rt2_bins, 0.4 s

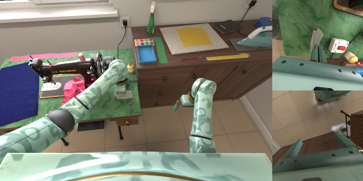R 385 -277 803, 0 0 -100, 0 100 0, 110. L 491 80 831, 14 2 -99, 99 6 14, 2. Base. Head 0 58. Camera 112 0 1435, 53 0 -85, 0 -100 0

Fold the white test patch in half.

0 128 128 128 128 128 128 0 122 128 119 130 103 128 247 128 128 128 128 128
